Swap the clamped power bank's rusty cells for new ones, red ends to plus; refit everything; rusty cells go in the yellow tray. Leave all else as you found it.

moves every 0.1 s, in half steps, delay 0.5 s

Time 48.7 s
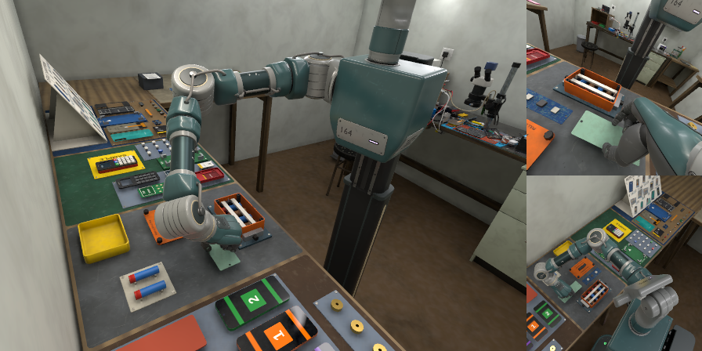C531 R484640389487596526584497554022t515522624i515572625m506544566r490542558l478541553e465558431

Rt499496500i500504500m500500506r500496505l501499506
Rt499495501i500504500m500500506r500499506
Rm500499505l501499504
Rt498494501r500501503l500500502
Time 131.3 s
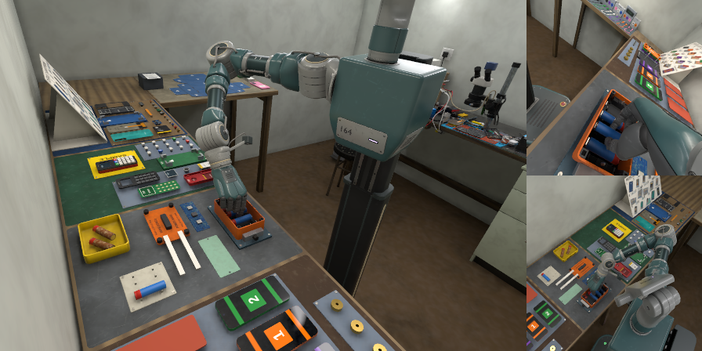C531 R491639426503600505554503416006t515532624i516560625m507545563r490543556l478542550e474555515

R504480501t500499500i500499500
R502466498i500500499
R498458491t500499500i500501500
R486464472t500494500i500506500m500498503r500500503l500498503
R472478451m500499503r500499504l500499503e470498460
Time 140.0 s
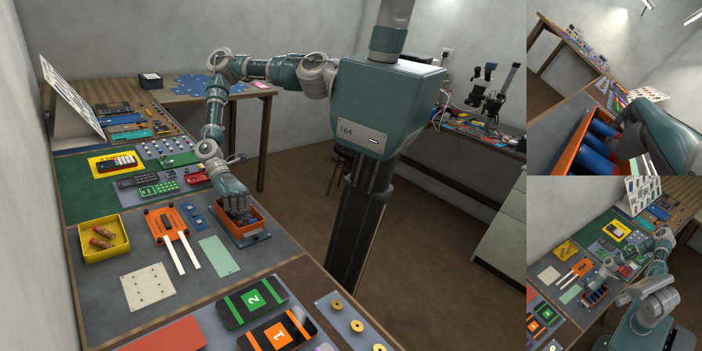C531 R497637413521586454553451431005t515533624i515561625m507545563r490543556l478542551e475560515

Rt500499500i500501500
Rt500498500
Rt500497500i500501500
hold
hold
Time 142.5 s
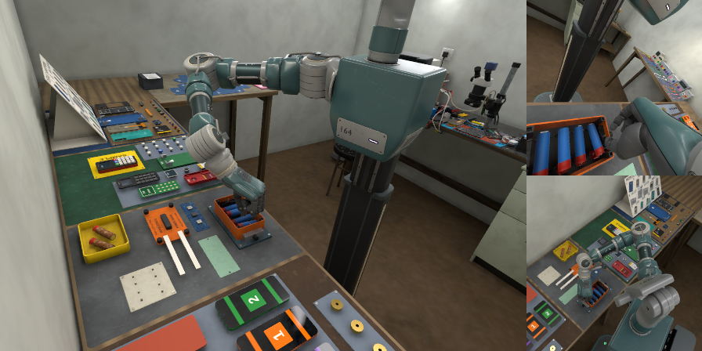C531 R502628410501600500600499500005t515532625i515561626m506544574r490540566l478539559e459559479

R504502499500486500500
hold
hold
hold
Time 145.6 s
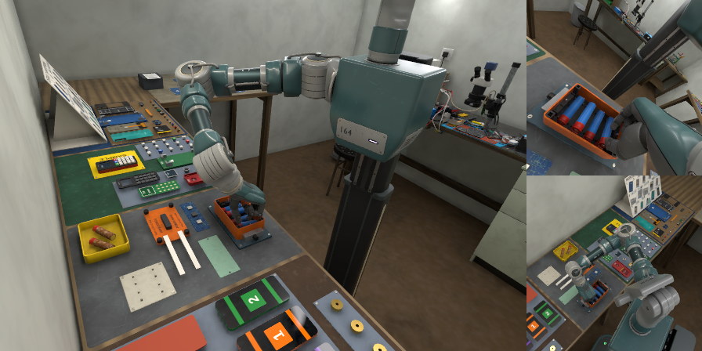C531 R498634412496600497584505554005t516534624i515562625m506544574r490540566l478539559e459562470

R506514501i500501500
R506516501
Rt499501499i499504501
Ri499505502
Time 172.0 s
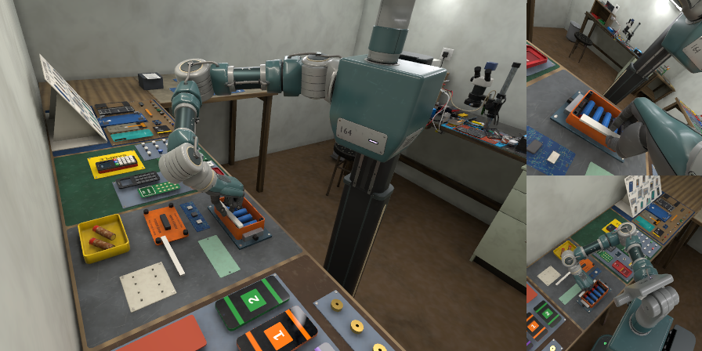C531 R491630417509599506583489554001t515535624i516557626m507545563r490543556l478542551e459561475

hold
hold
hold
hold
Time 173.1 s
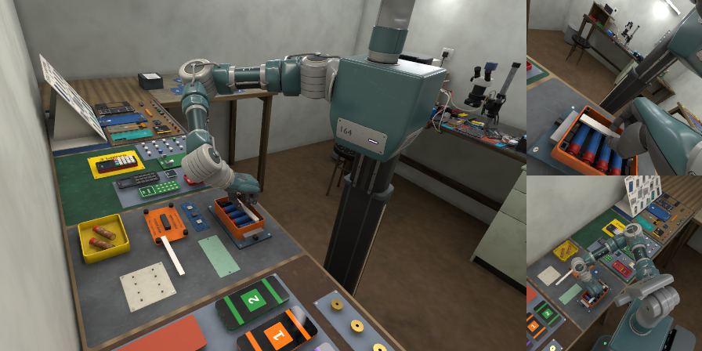C531 R498634425511599508583487554001t515535624i516557626m507545563r490543556l478542551e460562478

R500504498
R498502498
R498500498
R500500498
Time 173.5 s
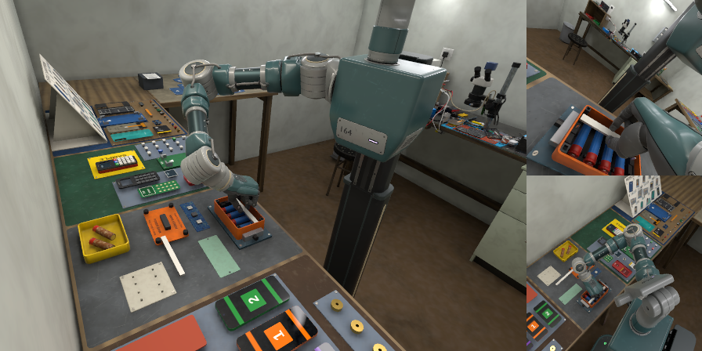C531 R498636425511599508585486551001t515535624i516557626m507545563r490543556l478542551e460563479

R504500499t503514495
R504500501
R502500502t502510497i502489496
Rt500504499i500496499
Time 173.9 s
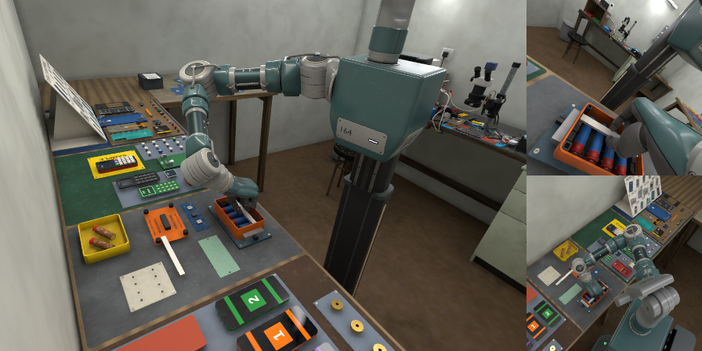C531 R497637425511599508585487550000t515536624i516557626m507545563r490543556l478542551e460564479

R504500501t500499500i500501500
Rt500499500i500501500
Rt500498500i500502500
Rt500498500i500502500
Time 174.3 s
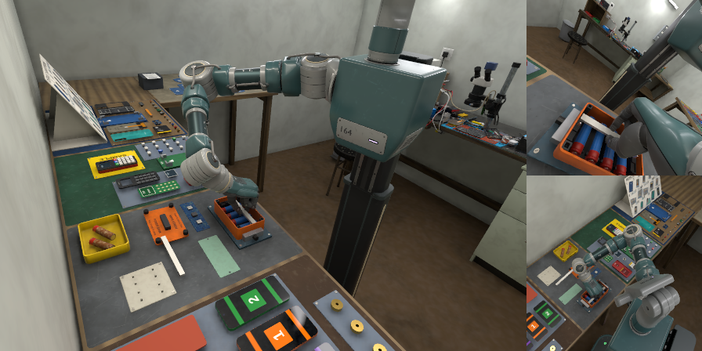C531 R497637425511599507585487550000t515536624i516557626m507545563r490543556l478542551e460564479

Rt500497500i499503500
Rt500498500m500500502r500499502l500499501
Rt501500500i499503500m500499503l500499502
Rm500500502
Rt500501500i499503500m500500502r500500501
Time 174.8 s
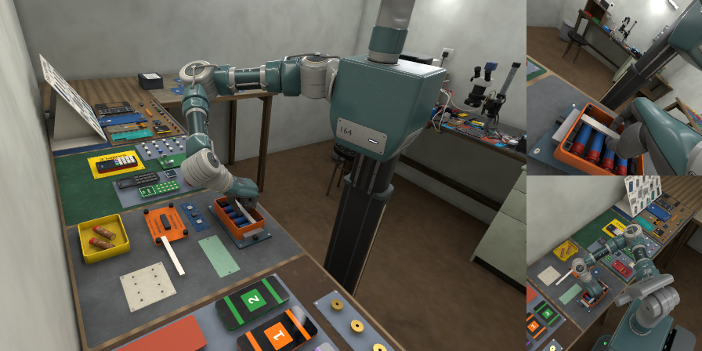C531 R497637425511599508585487550005t514533624i516560626m507545563r490543556l478542551e460564479

Ri500504500m500500501r500500501
hold
R504498501t500499500i499506500m500500501r500500502l501500501
R504490501t500498500m500499503e498490500
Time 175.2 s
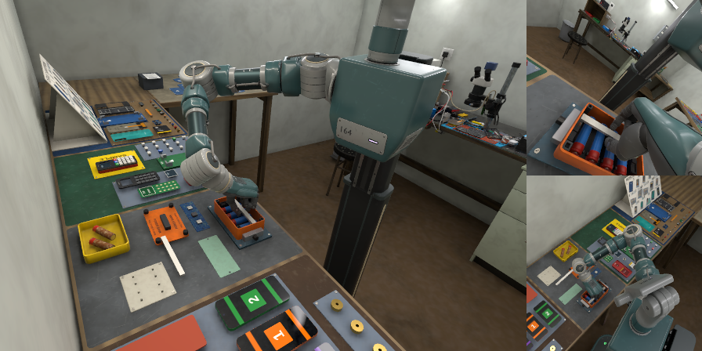C531 R497637425511599508585487550006t515532624i515561625m507544566r490542558l478541553e460564479

R502482500m499499505r500500502l501498503
R502480498497498505500m499500505r500500502l501498503
R498482498493498511500m500500504r500500502l500499503
R495486495488496518500i500500501r500500502l500499502
R493490494484496523500i500497500m500500502r500500502l500500502
R493492494484496525500r500500502
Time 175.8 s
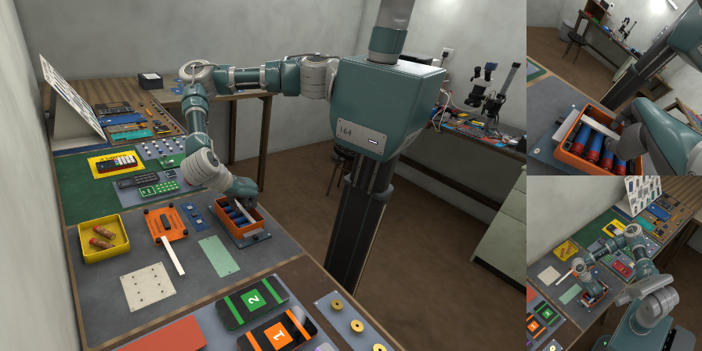C531 R497635425511599508585487550009t515531624i515565625m507543569r490541560l479540554e460562479

R495494495485496521500i500497500r500500502l501500502
R499500496491498514500
R500506498i500499500r500499501l500500501
R500510500500500502500r500499501
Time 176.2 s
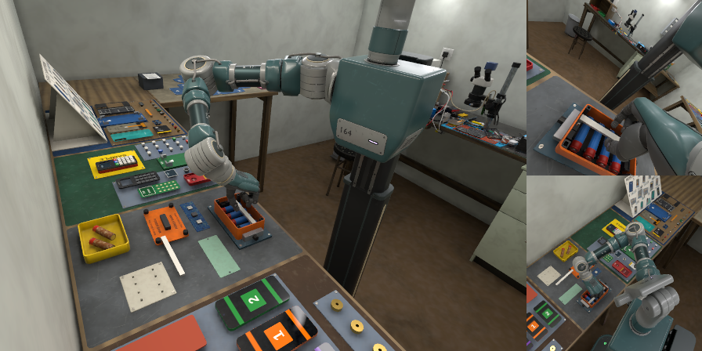C531 R495632424497600499585503553009t515530624i515565626m506543574r490541564l478539558e460560481

R500512500
R502514500
R504518499
R502520498
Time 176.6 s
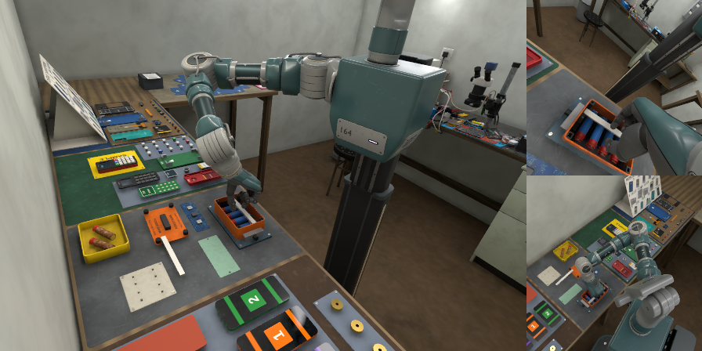C531 R494632423489599493583513554008t515530624i515564626m506543574r490541565l479539559e460559483

R498524498
R497522497498500502500i499504501
R495522497i499506502
Ri499507502
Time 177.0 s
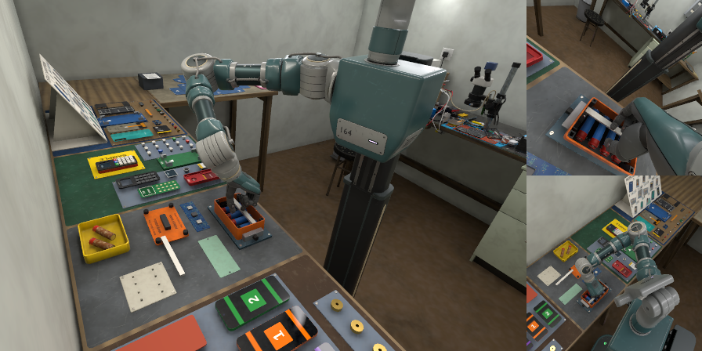C531 R494634423489599493583513554007t515530624i516561625m506543574r490540566l478539560e460559483

Ri498508503
Ri498509503
Ri498510504
R495520495i498511504
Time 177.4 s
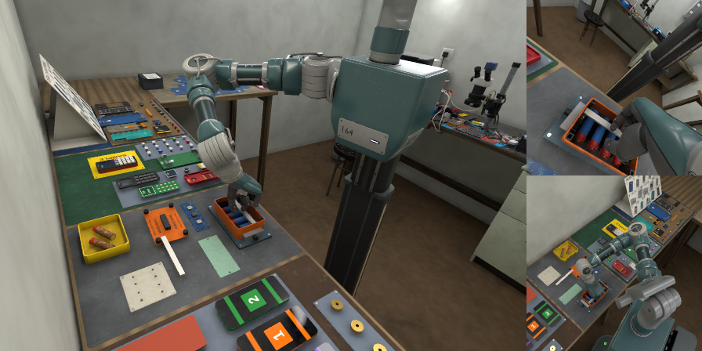C531 R495635423489599493583513554006t515530624i516559623m506543574r490540566l478539560e460560483

R495512497i498512503
R497502497t500499500i498514503
R497488495i498514502
R497476493
R486474480502500500500i499504500
R467482466505500497500i501494499
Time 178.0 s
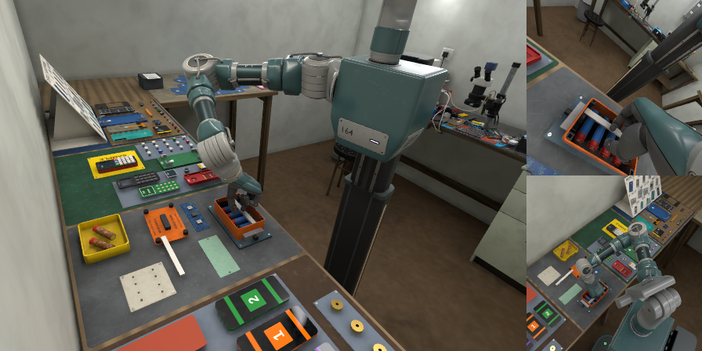C531 R494634423489599493583513554007t515530624i516560625m506543574r490540566l478539560e460560483

R447494445507500495500i501492498e490494444
R435500434508500494500
R430502429508498494500i500497499
R430502429508498494500
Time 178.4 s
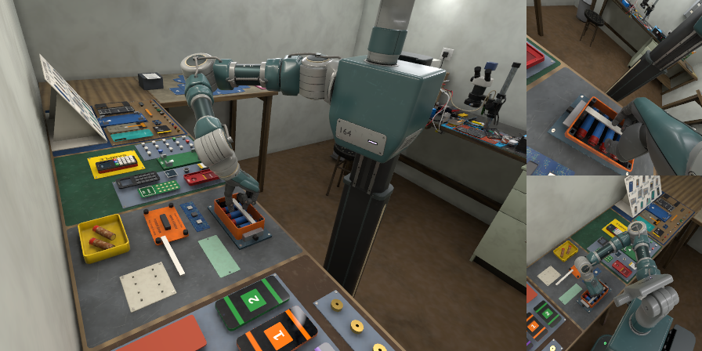C531 R492631421489599493583513554014t515529624i514573627m506544574r490540566l478539560e460558482

R430502429510498494500
R430502429510500494500
R430504429508500494500
R433506433507500495500
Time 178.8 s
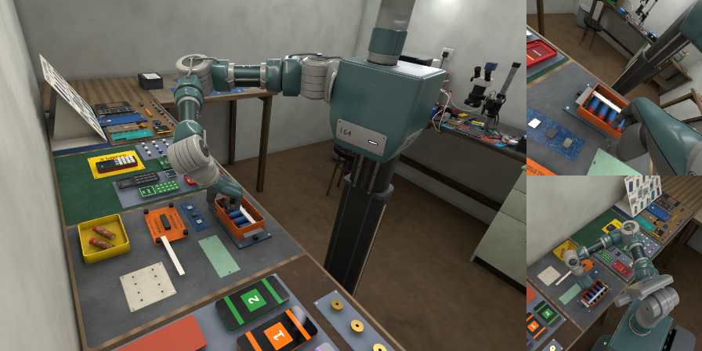C531 R479630409494600498584506555010t514529624i515565625m506543574r490540566l478539560e458558469

R447518445507500497500
R464530461504498499500
R482536481
R495528495
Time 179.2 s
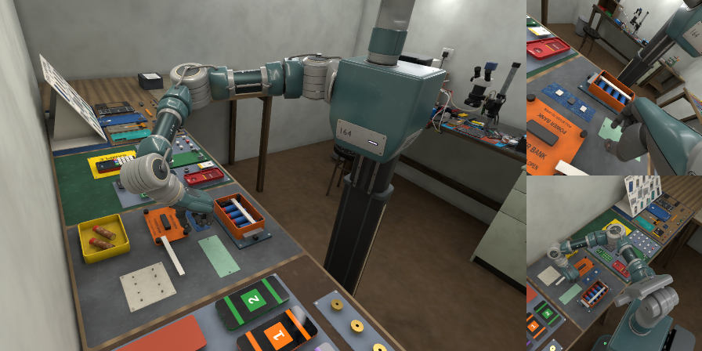C531 R465631394500600505583497555010t514529624i515565625m506543574r490540566l478539560e460561450

R502516502
hold
hold
hold
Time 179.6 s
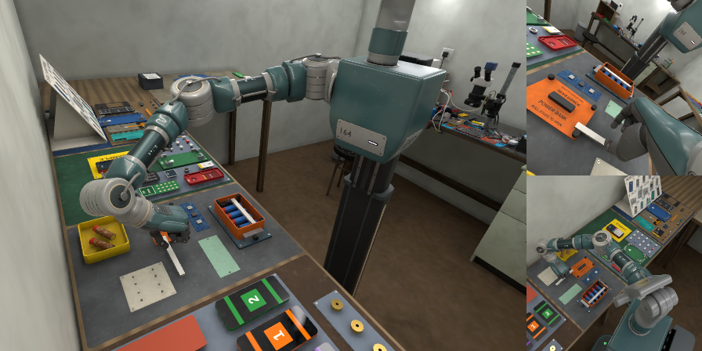C531 R456637386502600509583493556010t514529624i515565625m506543574r490540566l478539560e464565436

hold
hold
hold
R504512499
R507524497500502500500t500502500i500498500
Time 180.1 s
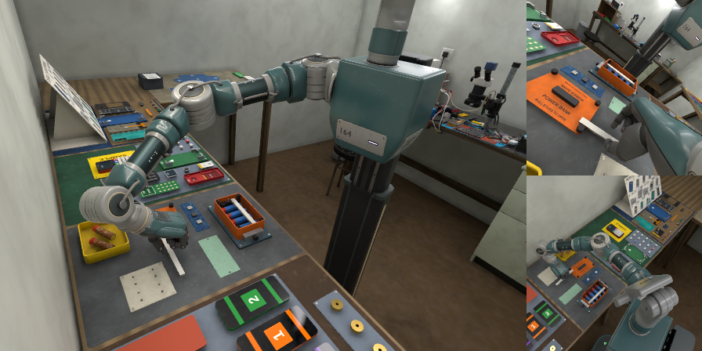C531 R456638386502600508583494556010t514529624i515565625m506543574r490540566l478539560e465566435

R506530499t500504500i500496500
R504522499t500504500
R504512501t500504500i500496500
R504504501t500504500i500496500
Rt500504500i501496500
Rt500505500i501495500
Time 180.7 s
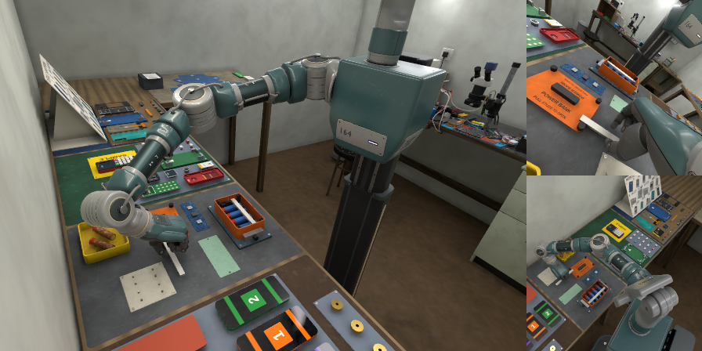C531 R456642385502600508583494555007t515531624i515563625m506543574r490540566l478539560e466568434

R503504503t500503499i500498499
Rt501508497i501493497m500500499r500500499l501501499
Rt501514495i502488495m500500497r500500497l501500497
Rt501516495i502487496l501500497
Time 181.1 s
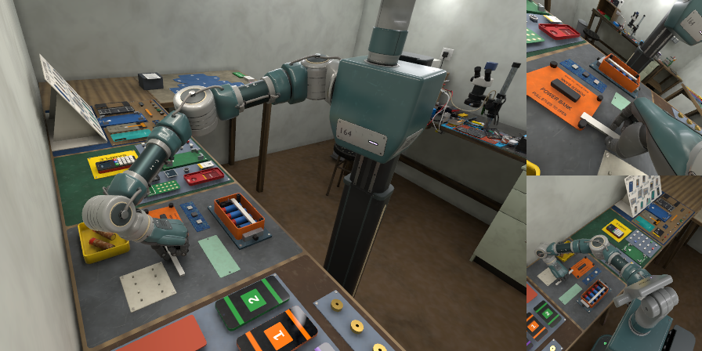C531 R456643385502600508583494555003t515534625i516559626m506543574r490540566l478539560e466569434

Rt501515495i502488496m500500497r500500497
Rm500500497r500500497l501500497
Rm500500497
Rm500500497r500500497l500500498
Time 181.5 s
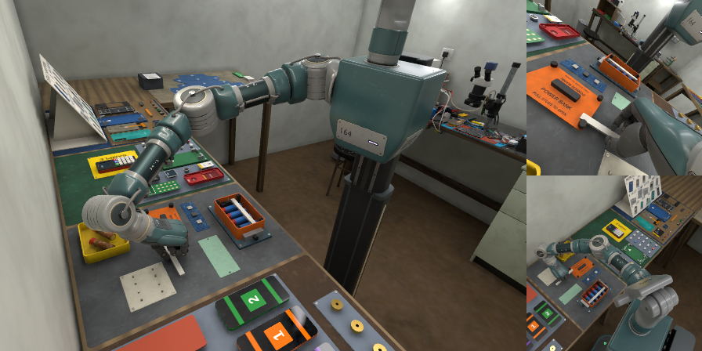C531 R456643385501600508583494555001t515535624i516557625m506544573r490540565l479539558e466569434

R503494503m500500497l500500498
R505484503m500500497r500501497
R509466504498500500500
R516452510497500497500t502514495i502487495m500500497l500501499
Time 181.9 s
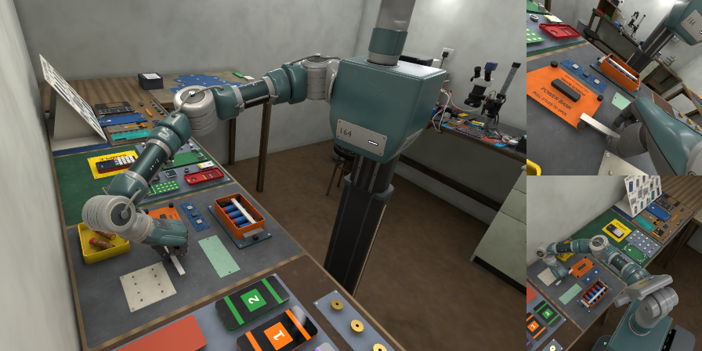C531 R456643385502600508583494555000t515536624i516557625m506544569r490540561l480539555e466569434

R535444526493502496500
R555446547490502498500m500501498r499501499l500501499e470462586
R569460565491502504500e474468603
R575480575492502506500e483482601
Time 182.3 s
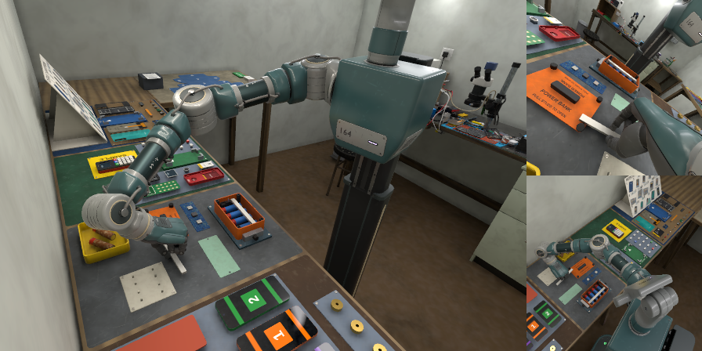C531 R457640386502600508583494555000t515536624i516557625m506544566r490541558l479539553e465567436

R576494579494500507500r500501499l500501499e490488596
R578498579494500507500e497492594
R576498579494500509500e502494589
R575498577494500509500e506494581
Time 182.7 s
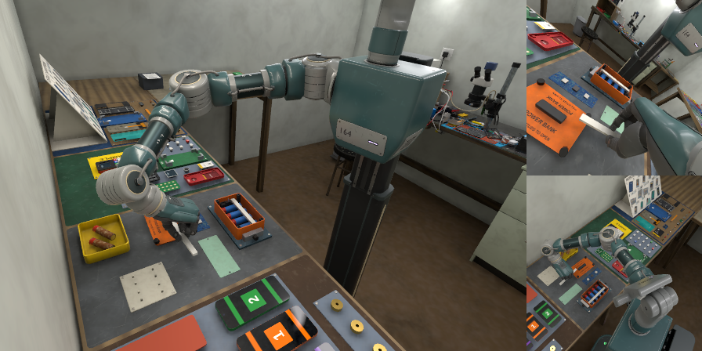C531 R466630394502600502584498555000t515536624i516557625m507545563r490542557l479540552e459560452

R563502566496500507500e507498567
R549506548497500503500e507502549
R529516527498500502500e505502524
R516524512e502504509
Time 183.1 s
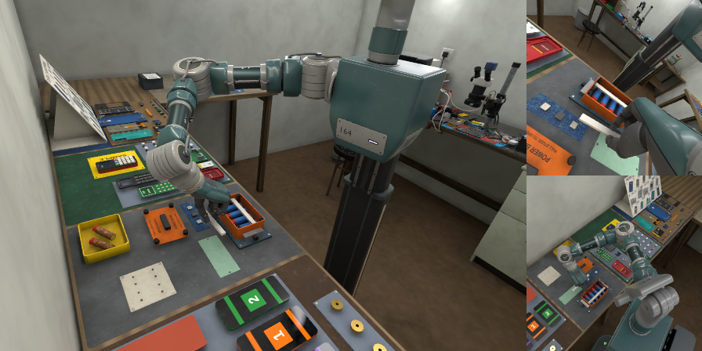C531 R482629412494600496584507555000t515536624i516557625m507545563r490542556l478541551e458558471

R507520504e502508502
hold
R502500500
Rt503514496r500501500
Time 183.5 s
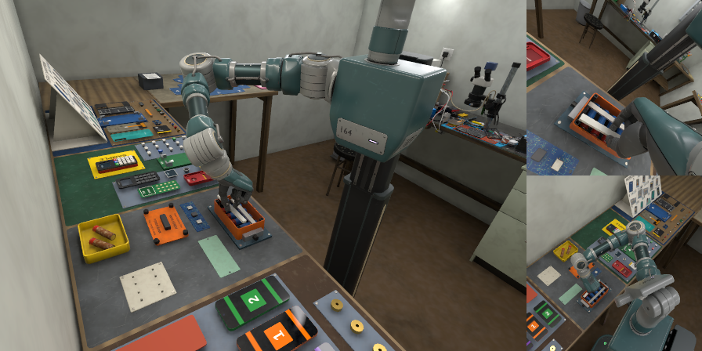C531 R490631420491599494583511554000t515536624i516557625m507545563r490542556l478541551e460558481

hold
hold
hold
R504502499502502502500
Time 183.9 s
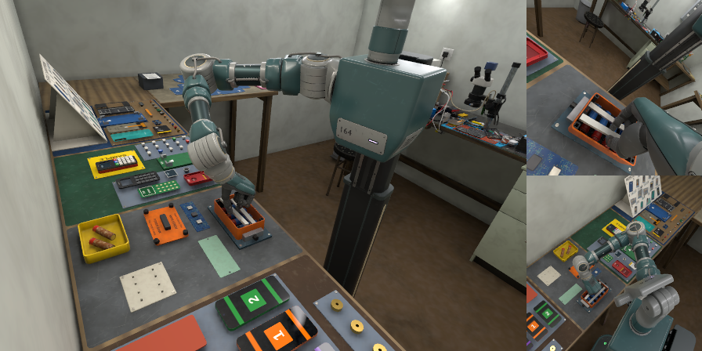C531 R491634421491599494583511554000t515536624i516557625m507545563r490542556l478541551e460559481

R506504499503504503500
R508508500505506503500
R508510500505506503500
R506512499
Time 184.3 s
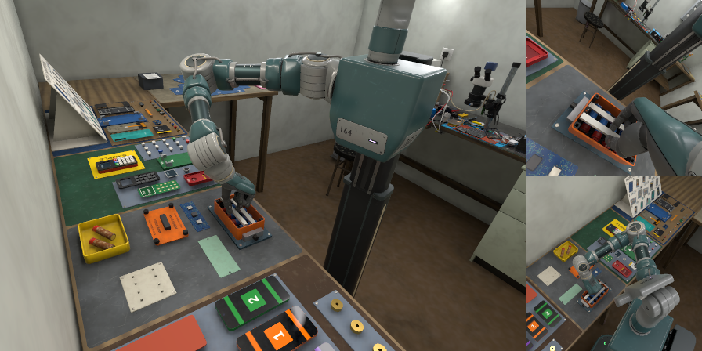C531 R491634421491599494583511554001t516536624i516557625m507545563r490543556l478541551e460559481

R504510499
R500506498
R498504498
R497502497
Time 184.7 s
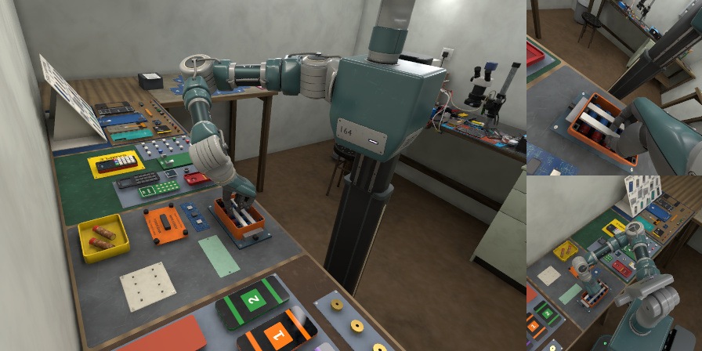C531 R492635421489599497585511552001t516536624i516557625m507545563r490543556l478541551e460560480

R497502495
R501502496
R504502499
R504502501
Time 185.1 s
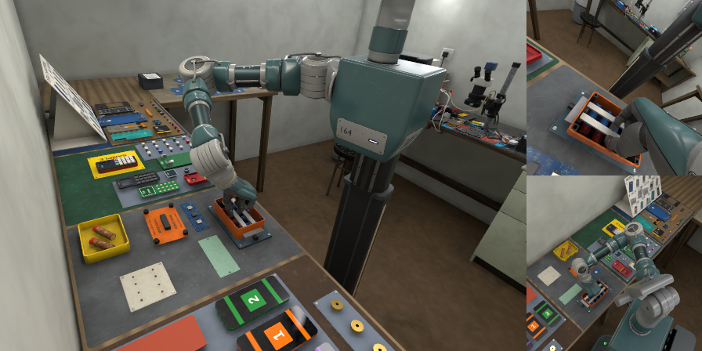C531 R492637420489599498585511551001t516535625i516557625m507545563r490543556l478541551e460560479

Rt501511497i501491497
R502500500t500504499i500497499
Rt500500499i500501500
Rt500499500i500502500
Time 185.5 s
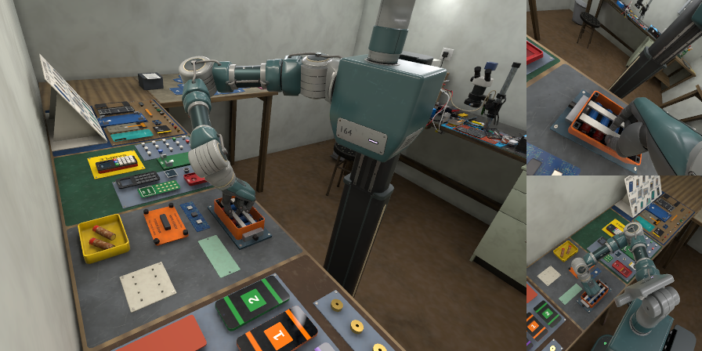C531 R491637420489599498585511551001t516535625i516557625m507545563r490543556l478541551e460561479

Rt500499500i500502500
Rt501498500i500502500
Ri500502500
Rt501497500
Rt500497500i499500500
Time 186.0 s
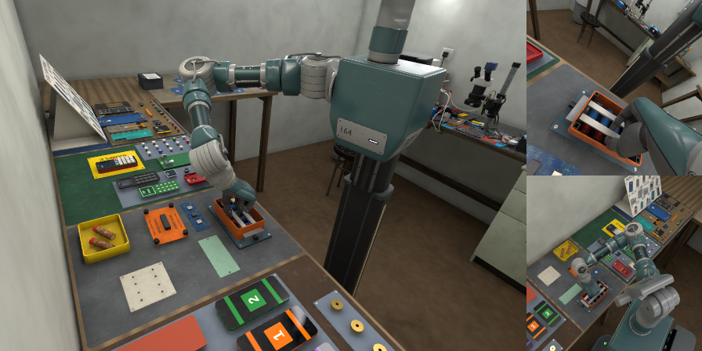C531 R491637420489599497585511551004t516533625i516559625m507545563r490543556l478541551e460561479

Ri500499500
hold
Rt500496501
hold
R502498498t500495501i500501500
R502490498t500494501
R502480498
R502478500503500495500
R505482503505500489500t500496500
